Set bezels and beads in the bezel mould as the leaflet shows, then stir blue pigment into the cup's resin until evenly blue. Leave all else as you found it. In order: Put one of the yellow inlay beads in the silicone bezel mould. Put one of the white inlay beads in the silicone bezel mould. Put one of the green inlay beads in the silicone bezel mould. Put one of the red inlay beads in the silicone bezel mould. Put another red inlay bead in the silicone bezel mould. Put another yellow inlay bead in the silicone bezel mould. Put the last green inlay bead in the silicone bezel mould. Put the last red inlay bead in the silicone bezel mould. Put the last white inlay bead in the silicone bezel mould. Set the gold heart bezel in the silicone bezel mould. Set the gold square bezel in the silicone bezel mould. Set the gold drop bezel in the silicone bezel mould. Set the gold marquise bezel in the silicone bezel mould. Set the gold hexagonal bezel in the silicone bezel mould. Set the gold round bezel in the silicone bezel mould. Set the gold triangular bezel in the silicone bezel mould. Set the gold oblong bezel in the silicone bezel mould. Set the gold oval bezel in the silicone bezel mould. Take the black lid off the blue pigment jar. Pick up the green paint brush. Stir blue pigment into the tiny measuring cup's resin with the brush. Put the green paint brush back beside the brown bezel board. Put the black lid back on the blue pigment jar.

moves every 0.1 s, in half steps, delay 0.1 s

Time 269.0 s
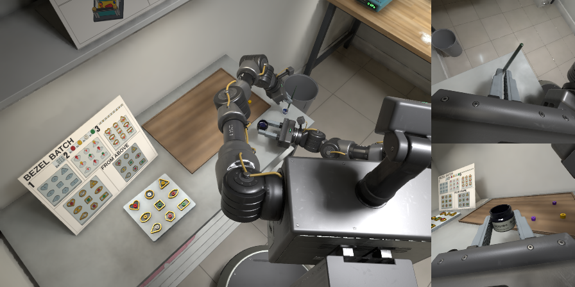C559 R558794448405500530530500595041e667758394 L591793482564577508513500401005e527723421

L482500484
L498500482
L519498496
L519498512
L500500520
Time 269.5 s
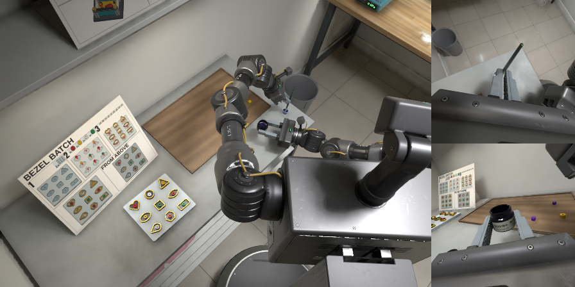C559 R557794448405500530530500595041e667758394 L591793481564576508513500401005e525725420

L485500504
L482500484
L498498482
L517498496
L519500512
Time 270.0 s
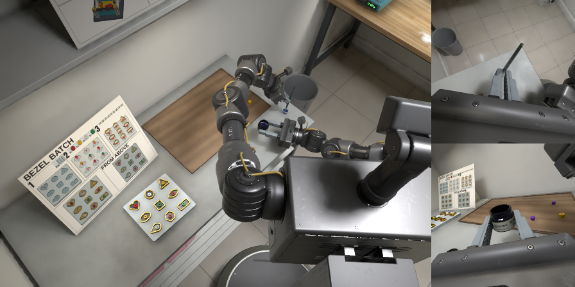C559 R557794448405500530530500595041e667758394 L589793480564576509513500401005e523726420

L500500520
L485500504
L482500484
L494500483
L510498497
